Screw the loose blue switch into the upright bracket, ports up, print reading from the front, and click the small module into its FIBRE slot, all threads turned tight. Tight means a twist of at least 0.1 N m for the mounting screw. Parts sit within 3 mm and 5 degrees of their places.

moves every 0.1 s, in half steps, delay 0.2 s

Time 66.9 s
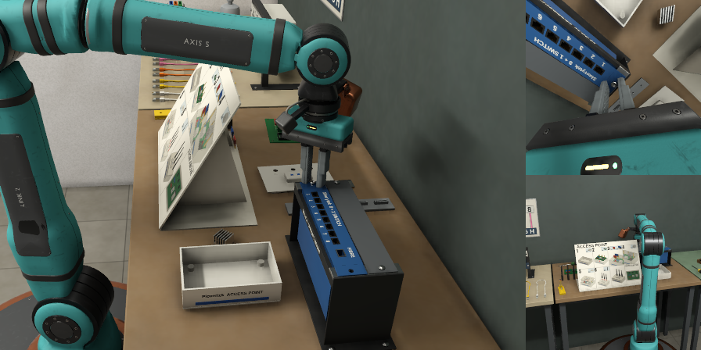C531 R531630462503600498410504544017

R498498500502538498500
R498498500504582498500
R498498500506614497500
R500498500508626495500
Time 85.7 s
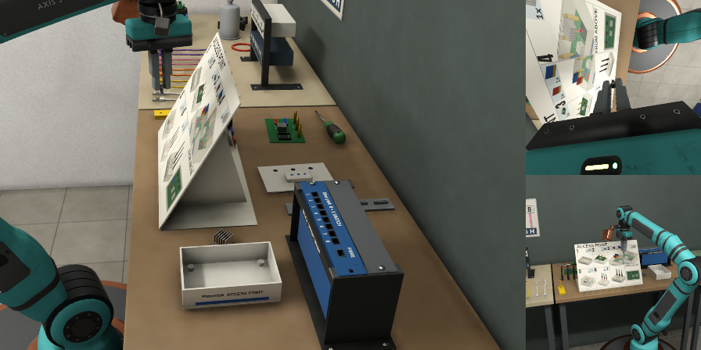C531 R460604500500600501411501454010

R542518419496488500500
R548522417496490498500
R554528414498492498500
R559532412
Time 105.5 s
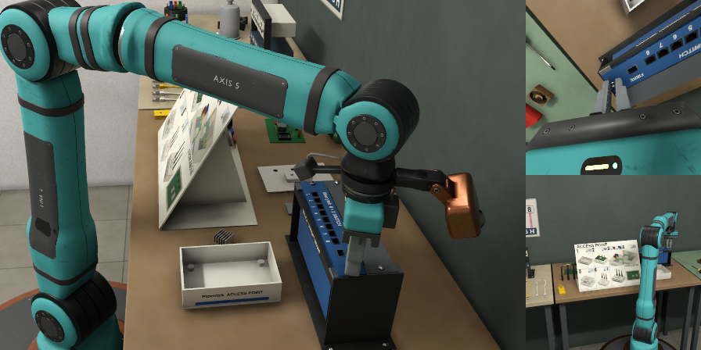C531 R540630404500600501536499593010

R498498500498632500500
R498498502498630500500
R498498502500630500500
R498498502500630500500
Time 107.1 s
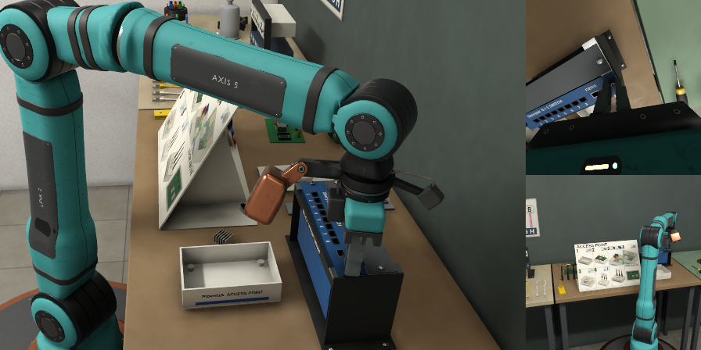C531 R540630404500600499487499401010

hold
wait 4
R498494500500500500510
R498494500500492500507
R498496500500454500500
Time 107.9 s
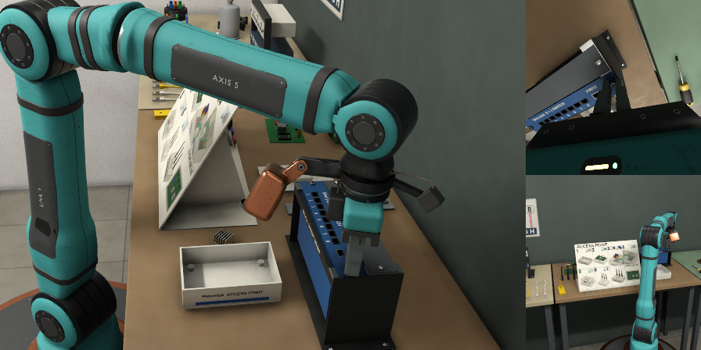C531 R540630404500600500484500401010

R498498500500410500500
R498500500500376500500
R498498500500364500500
R498498502500362500500
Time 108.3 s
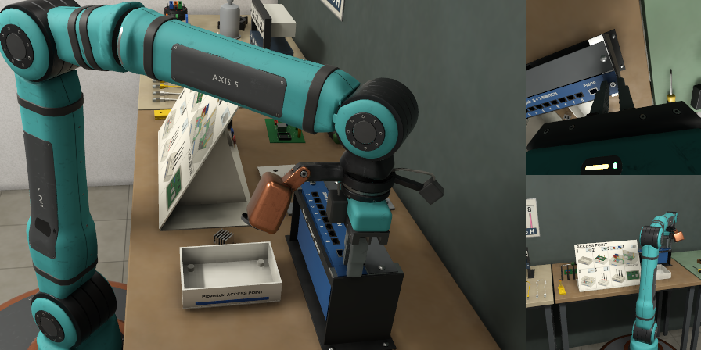C531 R540630403500600500525500403017

R498498502500362500500
R498498502500362500500
R498498500500362500500
R498498500500362500500
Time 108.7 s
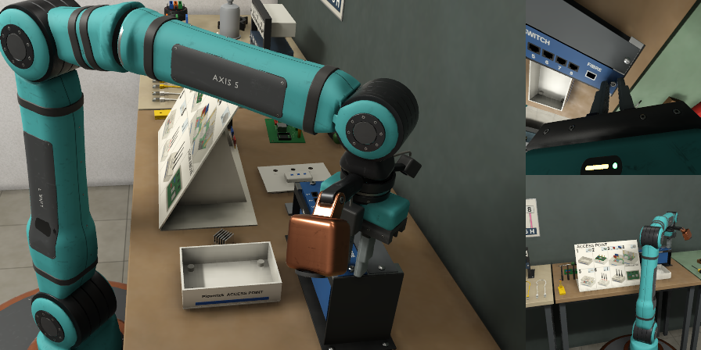C531 R540630403500600500583500444017

R498498500500362498500
R498498500500362498500
R498498500500362498500
R498498500500362500500
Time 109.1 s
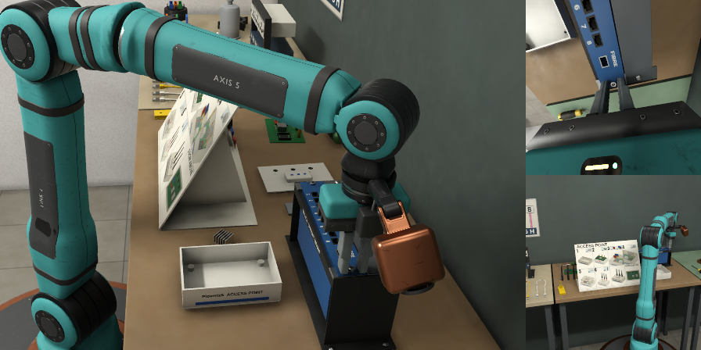C531 R540630403500600500597500524017

R498498502500362500500
R498496502500362500500
R498496502500362500500
R498496500502362500500
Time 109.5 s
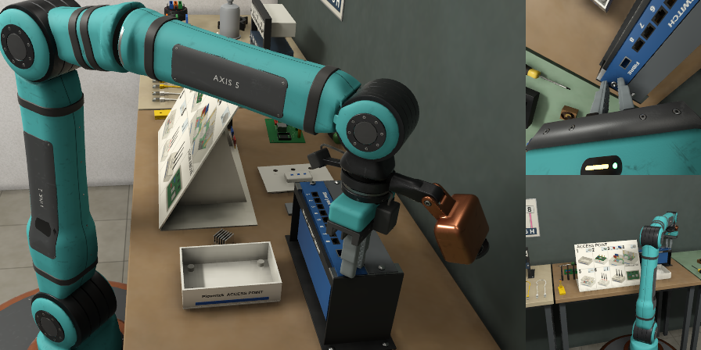C531 R540630403500600500548500587017

R498498500502362500500
R498498500502362500500
R498498500500362500500
R498498500500362500500
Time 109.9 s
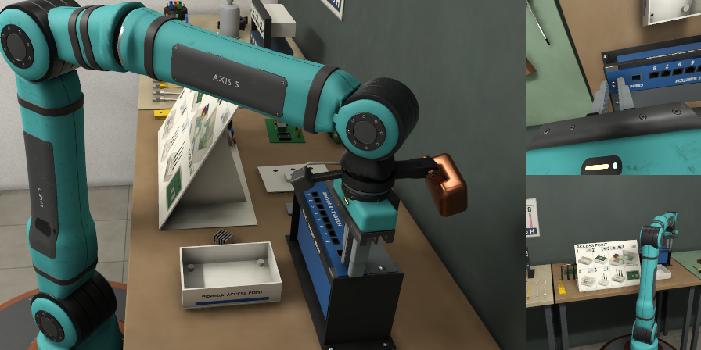C531 R540630403500600500468500595017

R498498500500362500500
R498498500502362500500
R498498500500368500500
R498498500500394502500
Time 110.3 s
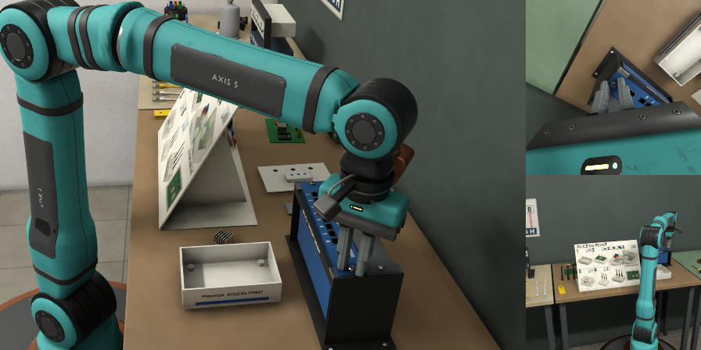C531 R540630403500600500409500541017

R498498502500424502484
R498498502500460502500
R498498502500490500500
R496498500500540500500
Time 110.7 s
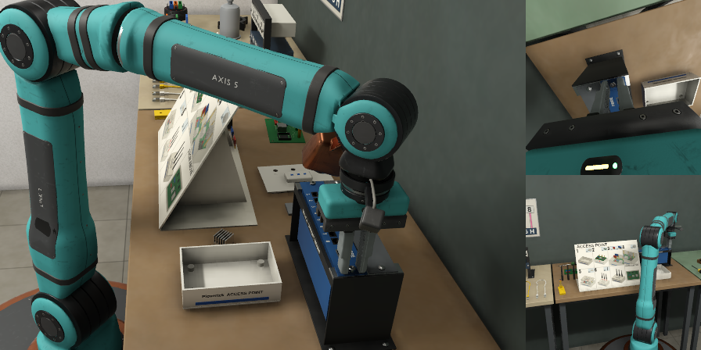C531 R540630403500600500402500479009

R496498500500586500500
R496498500500618500500
R498498500500630500500
R498498500500634500500
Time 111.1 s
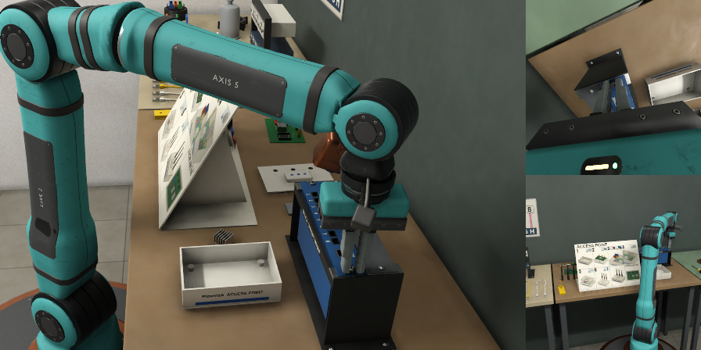C531 R540630403500600500400500507009

R498498500500634500500
R498498500500632500500
R498498500500630498500
R498498500498630498500
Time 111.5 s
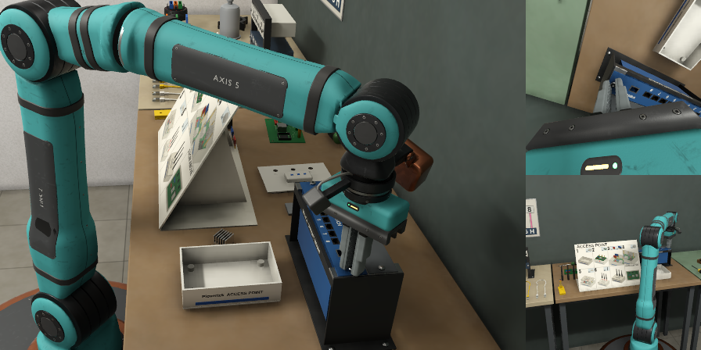C531 R540630403500600500435499576009

R498498500498632500500
R498498500498632500500
R498498500498632500500
R498498500498630500500
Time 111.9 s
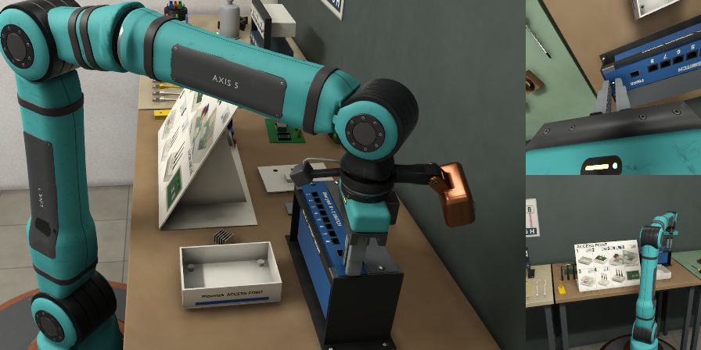C531 R540630404500600501507499600009

R498498498498630500500
R498498498498630500500
R498498498498630500500
R498498498498630500500
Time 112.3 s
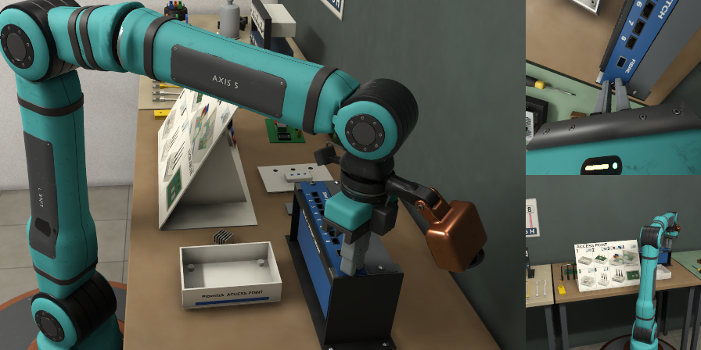C531 R540630404500600501576499566009

R498498498498630502500
R498498498498632502500
R498498498498632502500
R498498498498632502500
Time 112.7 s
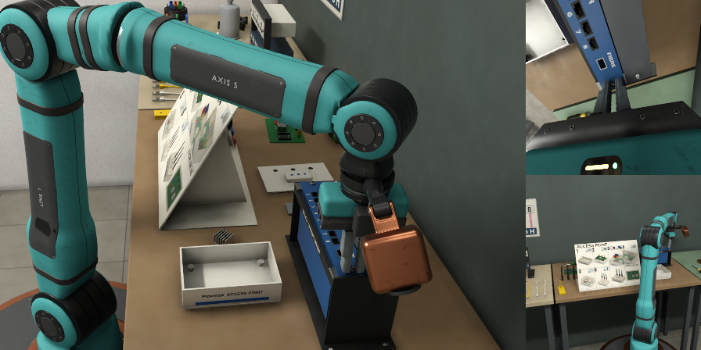C531 R540630404501600501600499493009

R496498498500630500500
R496498498500630500500
R496498498500630500500
R496498498500630502500
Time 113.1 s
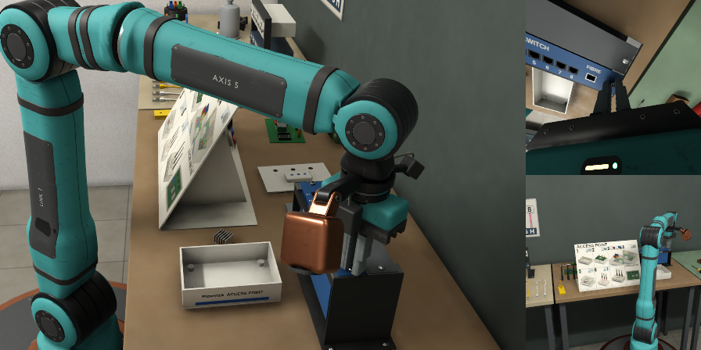C531 R540630404501600500558500419009

R496496498500624502500
R496496498500588502500
hold
hold
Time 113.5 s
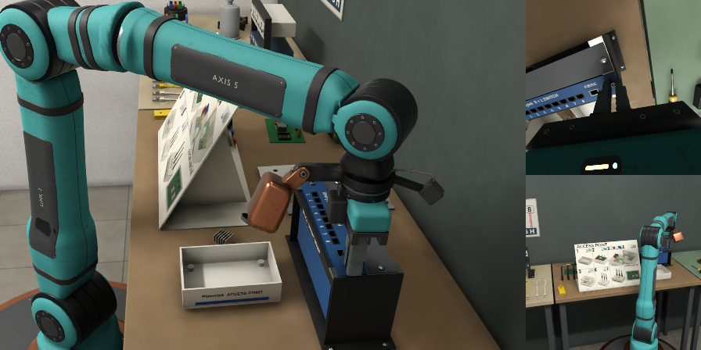C531 R540630404500600500490500401009

R496496500500502500500
hold
hold
R498498500500500500500
hold
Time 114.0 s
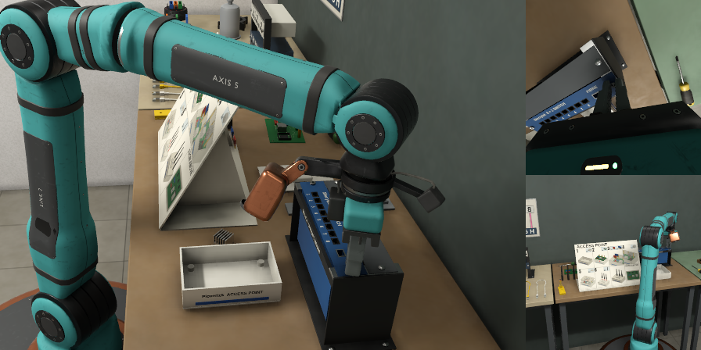C531 R540630404500600500483500401009

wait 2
R496498500500498500510
R496496500500490500508
R496496500500452500500
R498496500500410500500
R498498500500376500500
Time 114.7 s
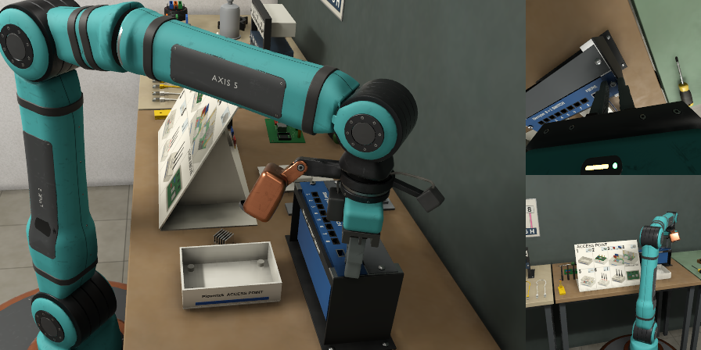C531 R540630403500600500487500401017

R498498500500364500500
R498498500498362500500
R498498500498362500500
R498498502498362500500
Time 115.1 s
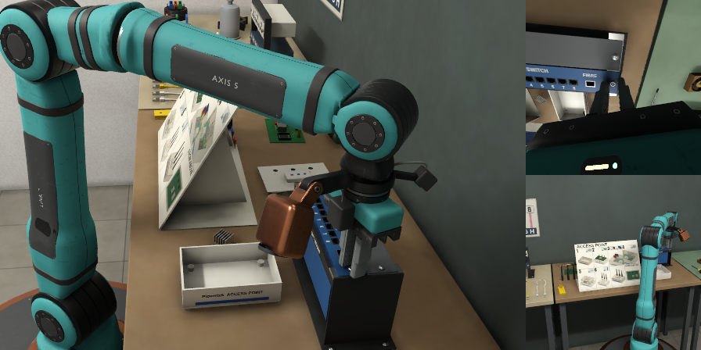C531 R540630403500600501554501416017

R498498502500362500500
R498498502500362500500
R498498500500362498500
R498498500500362498500
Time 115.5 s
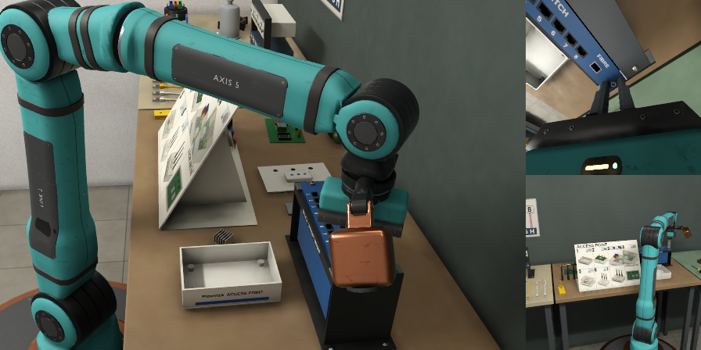C531 R540630403499600500598501483017

R498498500500362498500
R498498500500362500500
R498498500500362500500
R498498500500362500500
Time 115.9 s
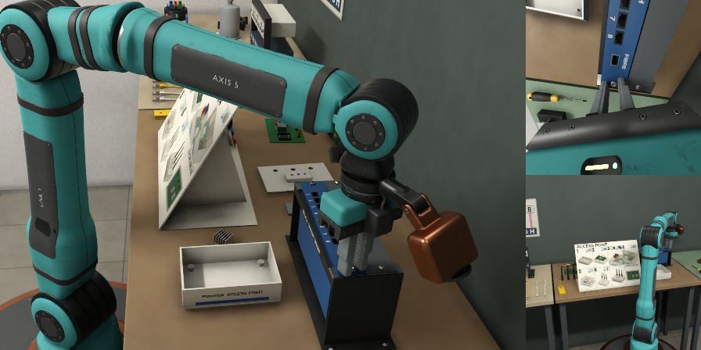C531 R540630403500600500579500561017

R498496500502362500500
R498496502502362500500
R498498500502364500500
R498498502500362500500
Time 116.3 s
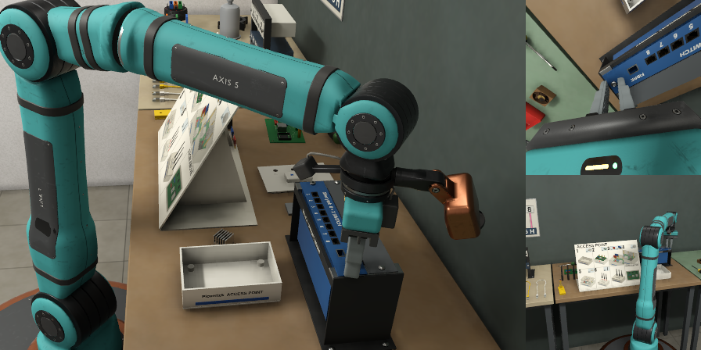C531 R540630403500600500499500600017

R498498500500362500500
R498498500500362500500
R498498500500362500500
R498498500500362500500
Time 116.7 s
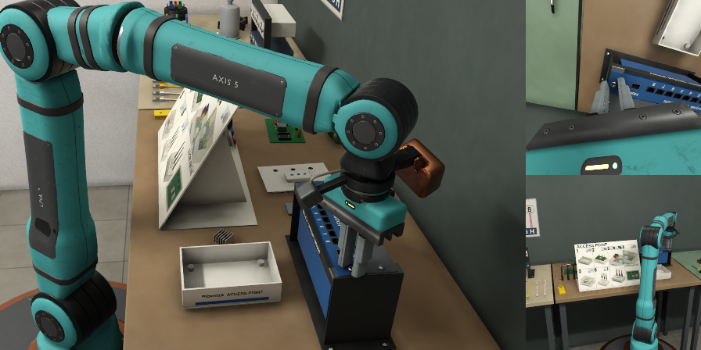C531 R540630403500600500433500574017

R498498502500368500500
R498498502500394502500
R498498500500424502483
R498496500500460502500
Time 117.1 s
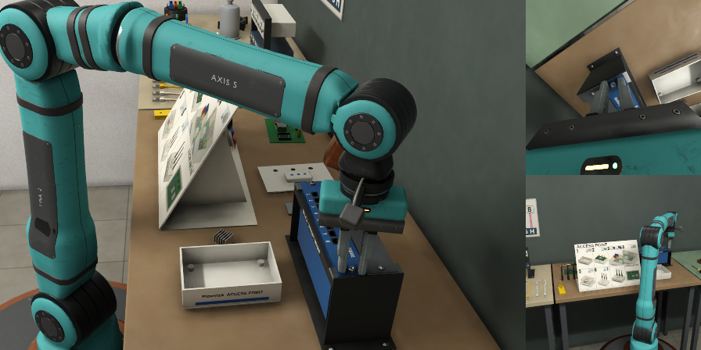C531 R540630403501600500400501503017

R498498500500490500500
R498498500500540500500
R498498500500586500500
R498498500500618500500
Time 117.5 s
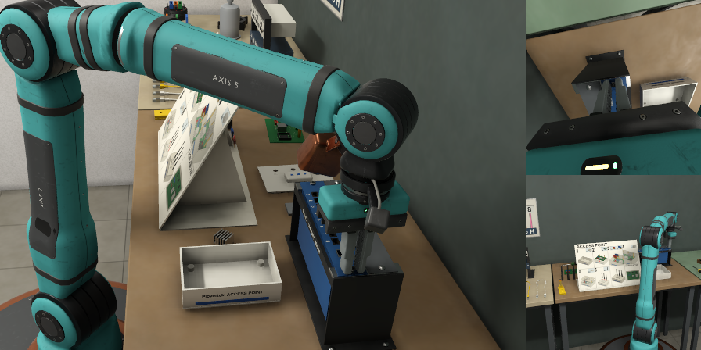C531 R540630403500600500402500480009

R498498500500630500500
R498498500500630500500
R498496500500630500500
R498496500500630500500
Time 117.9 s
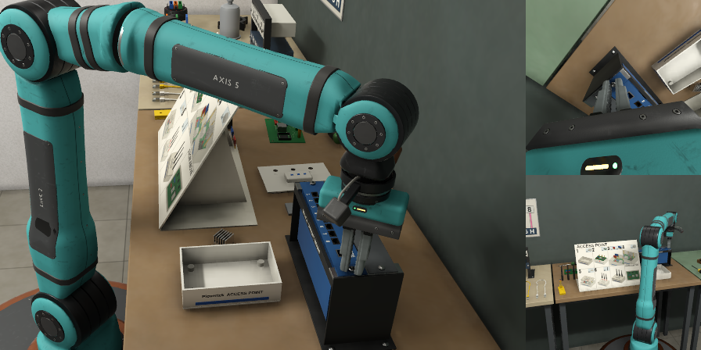C531 R540630403500600500411500545009

R498496500500632498500
R498496500498632498500
R498496500498632498500
R498496500498630500500
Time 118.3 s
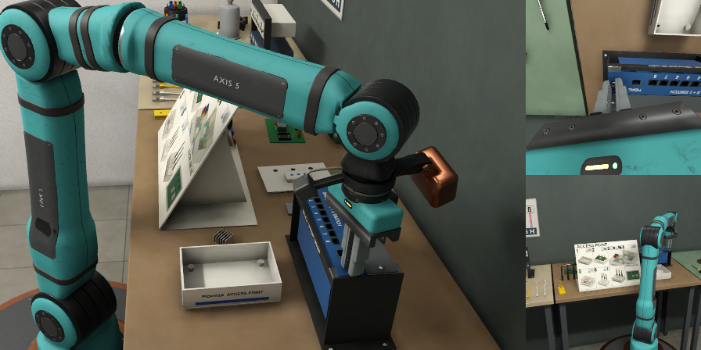C531 R540630404500600501468499595009

R498496500498630500500
R498496500498630500500
R498496498498630500500
R498496498498630500500
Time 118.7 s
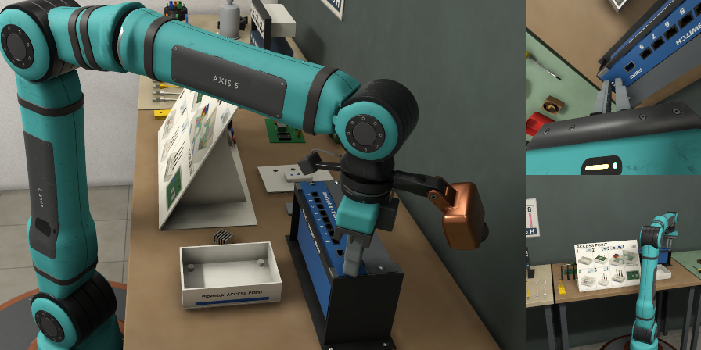C531 R540630404500600501553499585009

R498496498498632500500
R498496498498632500500
R498496498498632500500
R498496498498630500500
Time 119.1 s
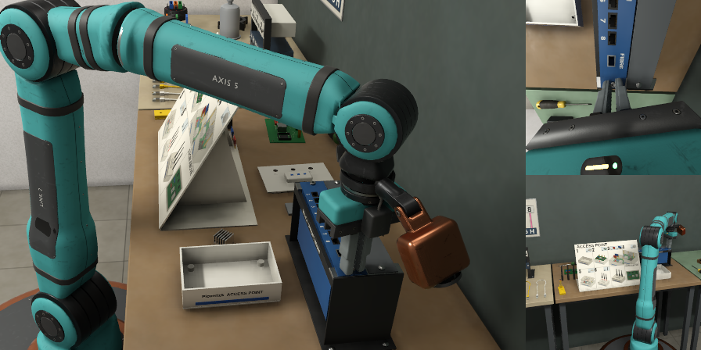C531 R540630404500600501595500532009

R498496498500630500500
R498496498500630500500
R498496498500630502500
R498496498500630502500
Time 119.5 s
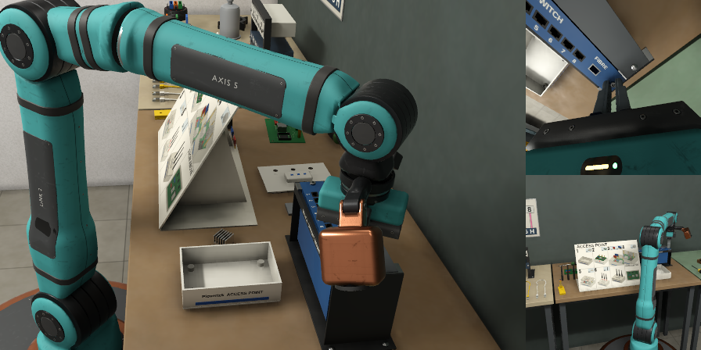C531 R540630404501600500585500447009

R498496498500632502500
R496496498500632500500
R496496498500624500500
R498496500500588500500
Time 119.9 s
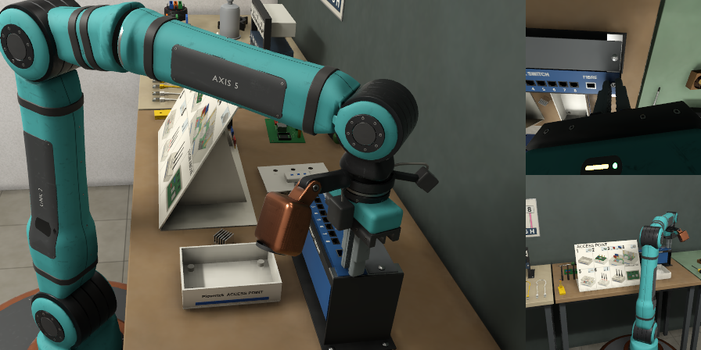C531 R540630404500600500532500405009

R498496500
hold
hold
hold
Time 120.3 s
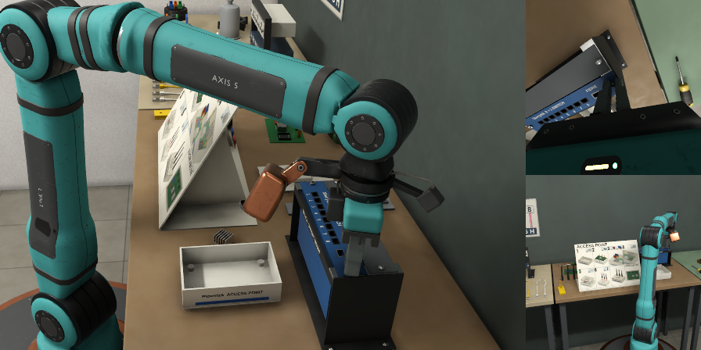C531 R540630404500600500484500401009

R498496498500500500513
hold
hold
hold
hold
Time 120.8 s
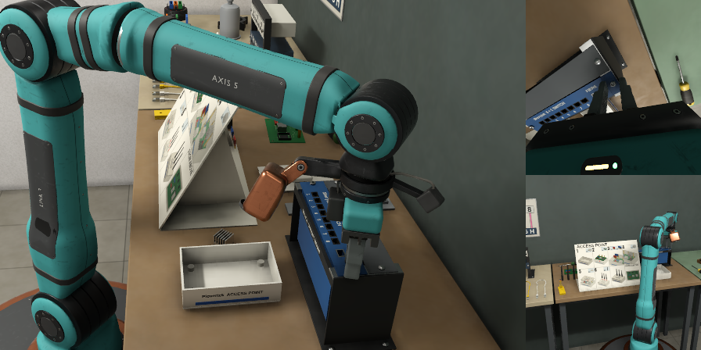C531 R540630403500600500484500401022

hold
hold
R498498502
R498500504
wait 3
R498480502500498500500
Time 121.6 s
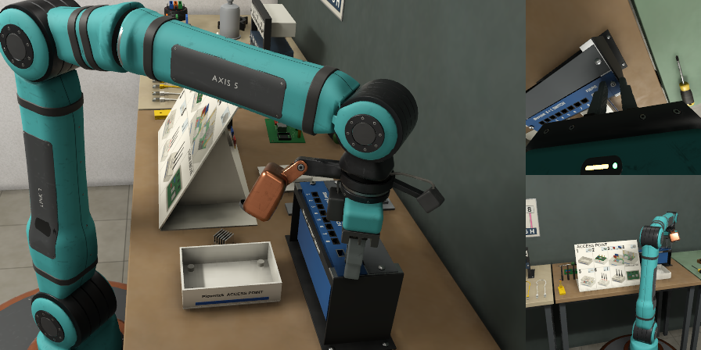C531 R540630404500600500484500401022

R499460510500496500500
R495446535502486500500
R493446567506476499526
R489458610510460499500
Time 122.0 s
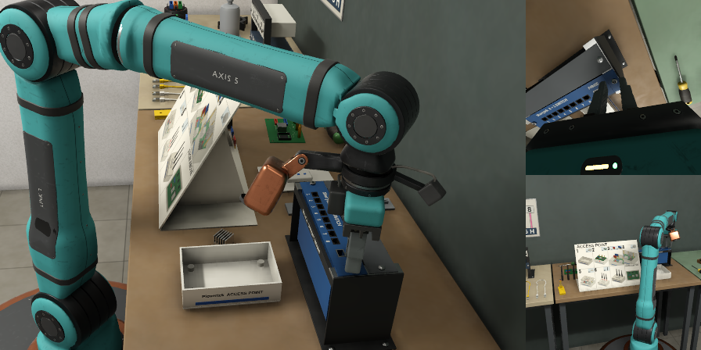C531 R540626404500600500485500401022

R488472640512448497500
R486484660514440497500
R487488666514438495500
R487490668516436494500
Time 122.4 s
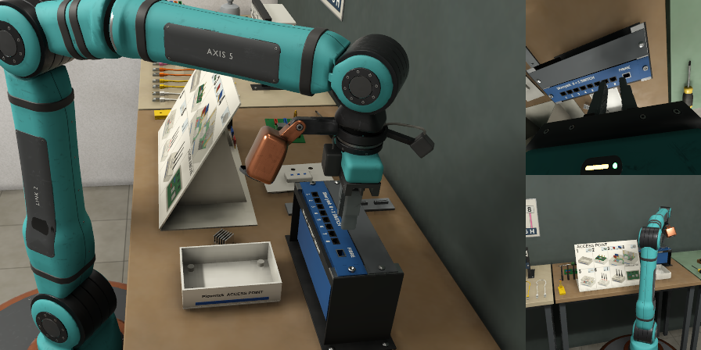C531 R539620423500600506509506401023

R489492668515436492500
R495500667515436492500
R503508667515438490500
R515520665515440490500
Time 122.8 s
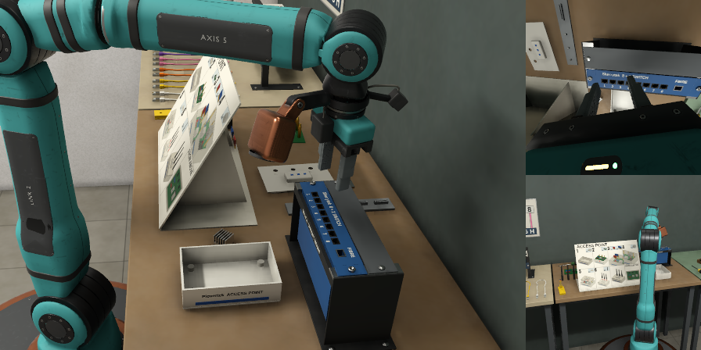C531 R537619455500599514550512414048

R523528665515444488500
R528534662515446486500
R528536662515446486500
R530534662515446486500
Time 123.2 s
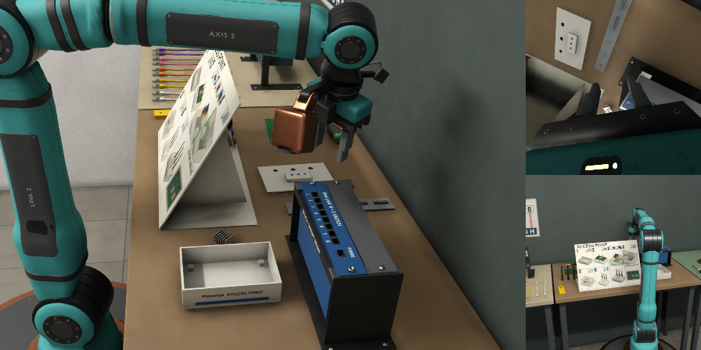C531 R540622480499598521574514434048

R530534662513448487500
R530534662513450487500
R530536660513452485500
R530536660515454484500
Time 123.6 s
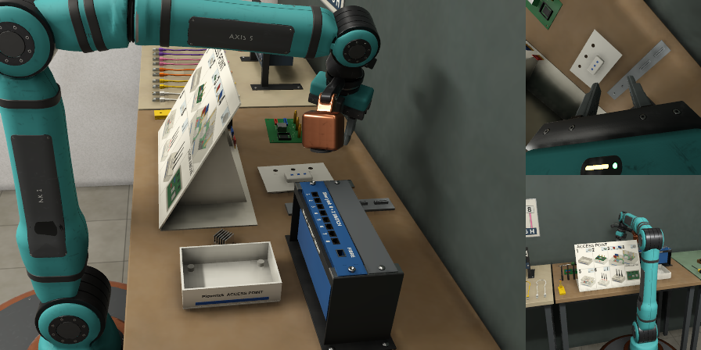C531 R545628507499596527592512462048

R530536660515456484500
R528534662515456484500
R530534662514458482500
R528534660514458482500
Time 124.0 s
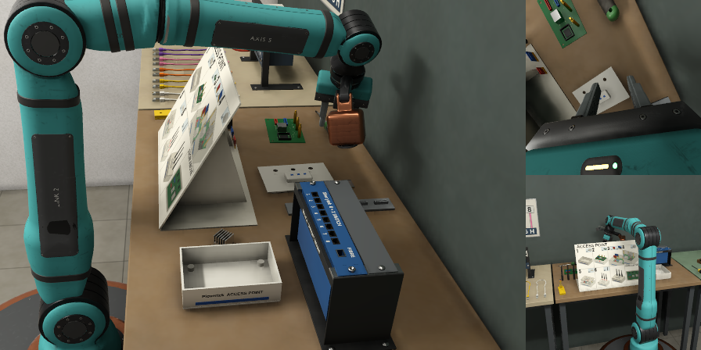C531 R550635534498594534599506489048

R530536658514460482500
R527534644513464485500
R523532624511470487500
R515532587509478491500
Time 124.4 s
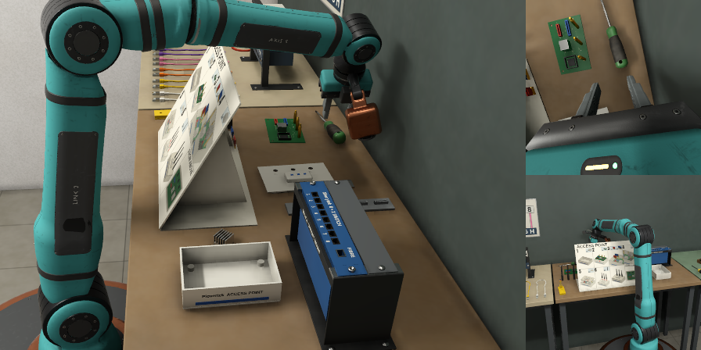C531 R556641562498592540599496514048

R509534551
R504526522
hold
R498502500
